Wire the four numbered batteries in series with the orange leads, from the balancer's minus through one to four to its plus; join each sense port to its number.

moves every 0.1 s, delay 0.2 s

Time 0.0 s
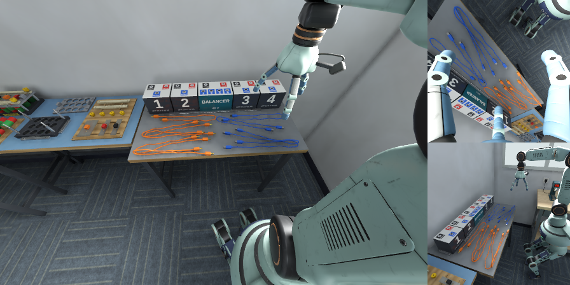C553 R552569345500600500409500458142t500418647i571541647m429541647e542505259

hold
B501501499
B502504497
B505508494
B508513491
B510517489
B512521486
B514524484
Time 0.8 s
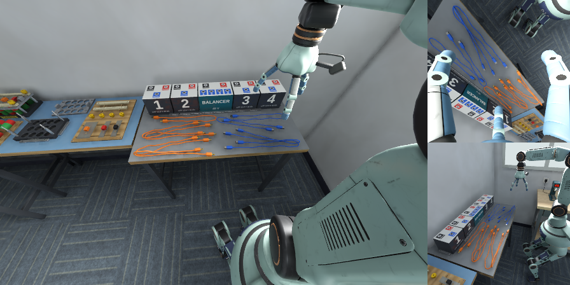C553 R552569345500600500409500458142t500418647i571541647m429541647e541505259

B517527482
B519530480
B520532477
B521534476
B522536475
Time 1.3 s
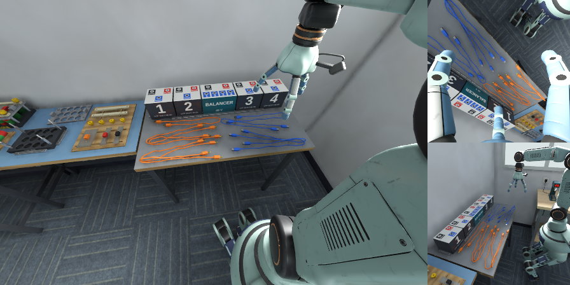C553 R552569345500600500409500458142t500418647i571541647m429541647e542505259

B522536475
B522536475
B523537475
B523537475
B522536475
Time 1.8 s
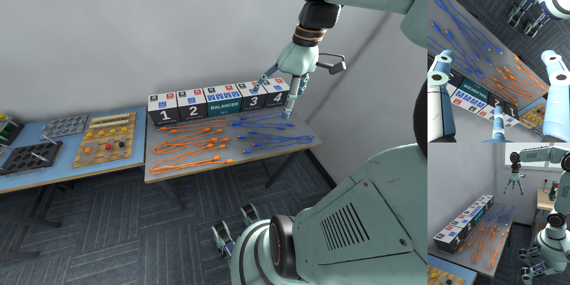C553 R552568345500600500409500458142t500418647i571541647m429541647e542505259

B521534476
B520532478
B519531479
B517528481
B515525482
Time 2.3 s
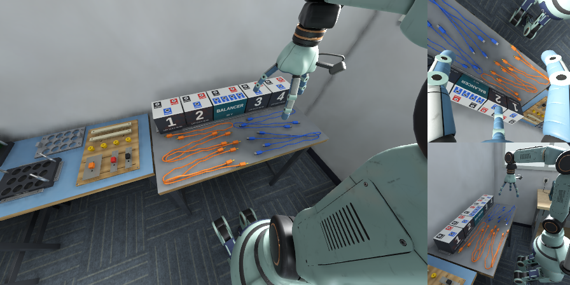C553 R552569345500600500409500458142t500418647i571541647m429541647e542505259

B513522485
B511518488
B509514490
B506510493
B503506496
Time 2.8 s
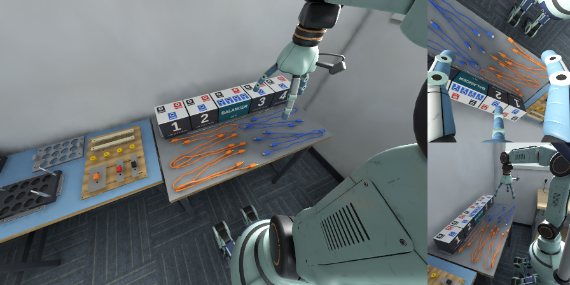C553 R552568345500600500409500458142t500418647i571541647m429541647e542505259

hold
hold
hold
hold
hold
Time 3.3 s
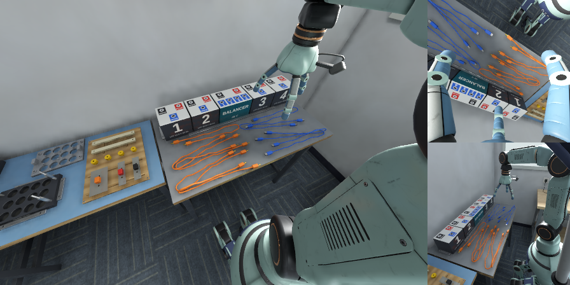C553 R552568345500600500409500458142t500418647i571541647m429541647e542505259

R500501500
R500504500e500504500
R500510500e500510500
R500515500e499515500
R500520500e499518500
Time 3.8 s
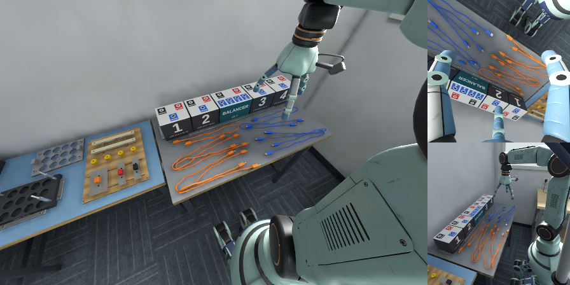C553 R552569345500600500409500458142t500418647i571541647m429541647e542505259

R500525500e499520501
R500526500e499520501
R500523500e498520501
R500520500e498520501
R500521500e498521501
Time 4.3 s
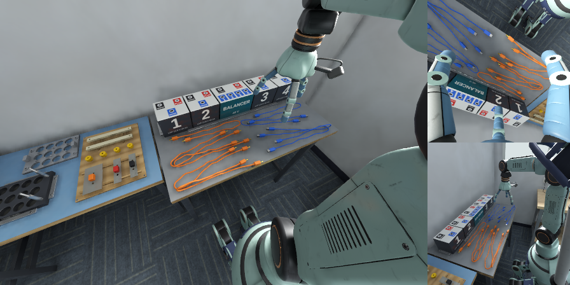C553 R552571345500600500409500458142t500418647i571541647m429541647e542506258

R500519501e497521501
R500519501e497521501
R499521500e497522501
R499521500e496522501
R500520501e496522502
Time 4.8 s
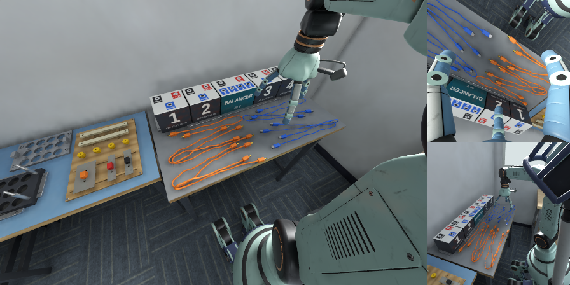C553 R553571343500600500409500458142t500418647i571541647m429541647e541505256

R500519501e496522502
R499521502499500500500e496523503
R498524503e496523506
R498523505e497522506
R498521505499500499500e497521506
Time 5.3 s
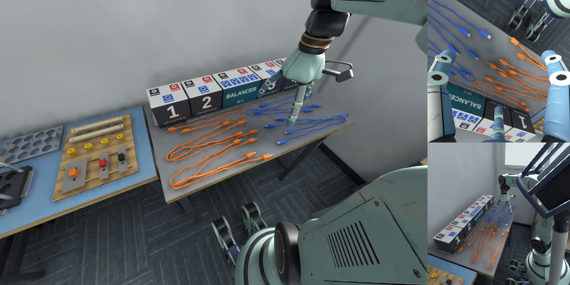C553 R554570340500600500409500458142t500418647i571541647m429541647e540506254

R498517504e497520505
R499512502e497518503
R500505501
hold
hold
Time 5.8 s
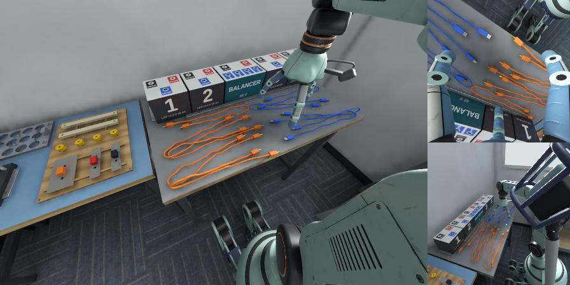C553 R555569338501600498409500458142t500418647i571541647m429541647e540505253

hold
hold
Rt500504500i495497500m505497500
Rt500509502i489494502m511494502
Rt500532507i471483506m529483506
Rt500543506i471483504m529483504
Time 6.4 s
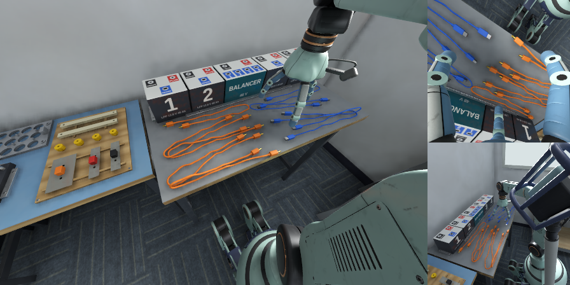C553 R555569339501600498409500458142t500419647i570540647m430540647e540505253

Rt500546501i471483501m529483501
Rt500548490i473484497m527484497
Rt500547479i479488495m521488495
Rt500542470
Rt500535462
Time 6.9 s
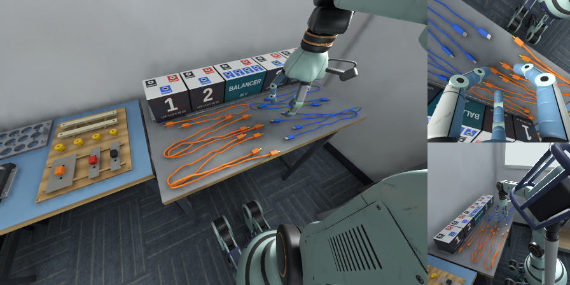C553 R555569339501600498409500458038t500484648i528516650m472516650e540505254

Rt500522471
hold
Rt500503491
R498500502
R492500511t500500495
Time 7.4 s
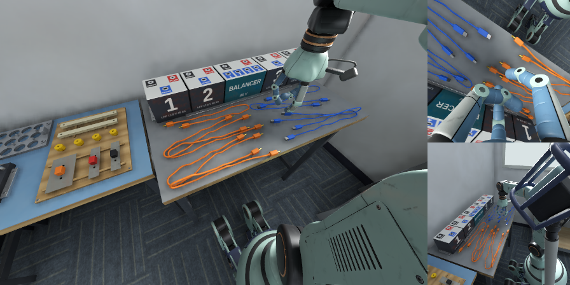C553 R555569339501600498409500458031t500528606i519511647m481511647e540505254

R485499520500501501500
R480499522501507503500t500499498
R478500517503514506500t500499499
R479501512504519508500
R481501508503522510500
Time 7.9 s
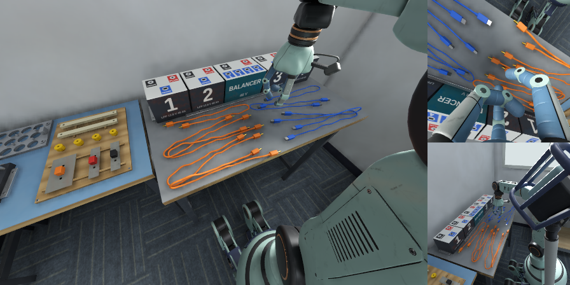C553 R547569346498600499406497465031t500528600i519511647m481511647e542506259

R481502506502523511500t500500501
R481502505501523511500
R481502504500523511500
R481502503499523511500t500501502
R482502501498523511500
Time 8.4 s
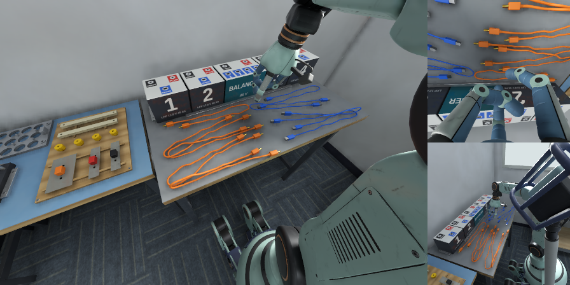C553 R536570350481598507402480506031t500528600i519511647m481511647e542506259

R482502500497522511500
R482503501496522511500
R483503500495522511500
R483503500495522511500
R483503499494522512500
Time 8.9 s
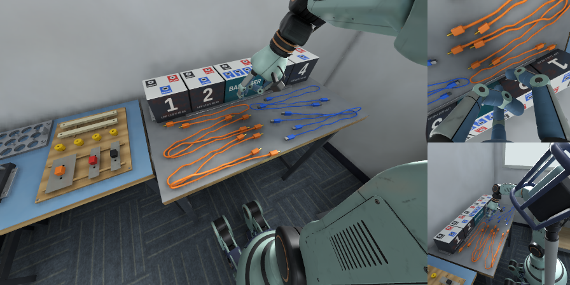C553 R526571351466593513419464547032t500529602i519511647m481511647e542505256

R482503499493522512500
R483504499493521511500
R483504498492521511500
R483503498491521511500
R483504498491520511500
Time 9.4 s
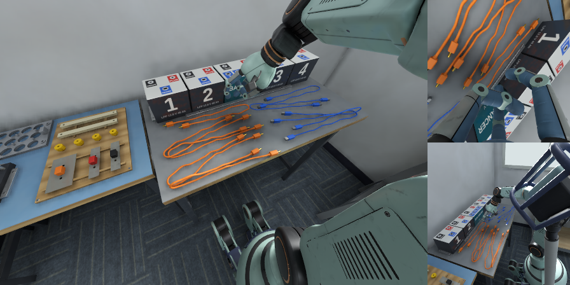C553 R516573351454587518454459579032t500529602i519511647m481511647e542505253

R484504498491520511500
R484504498489520512500
R484504497489520512500
R484504498489519511500
R484504497488519511500
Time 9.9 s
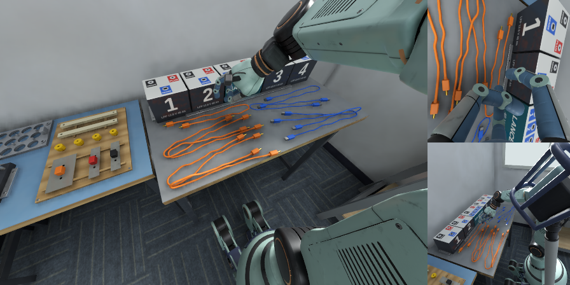C553 R506574350444580522496471596032t500529602i519511647m481511647e543505251

R484505497488519511500
R485505497487520511500
R485504497487519510500
R485504498487519510500
R485505498487518510500
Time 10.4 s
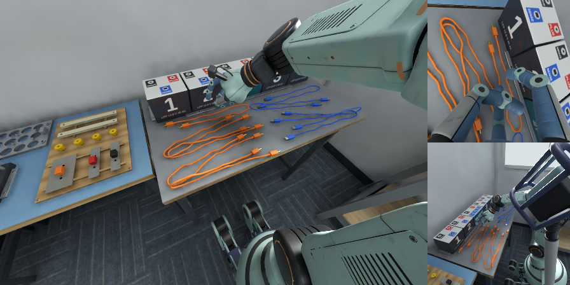C553 R497577348438574526536497593032t500529602i519511647m481511647e544505249

R485505497487518511500
R485506497486518511500
R485506497486518510500
R485506498485518510500
R485505497485518510500
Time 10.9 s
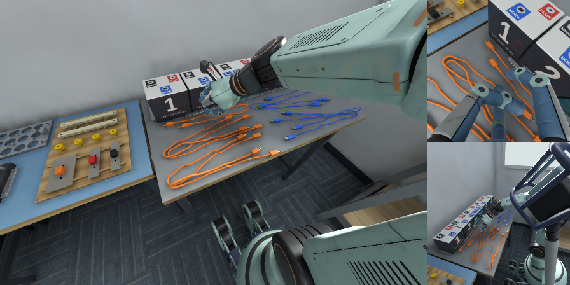C553 R489579347434569530563529572032t500528602i519511647m481511647e546504248

R485506497485518510500
R486507497485518510500
R486507498485518510500
R486507498485518509500
R486507498485517509500
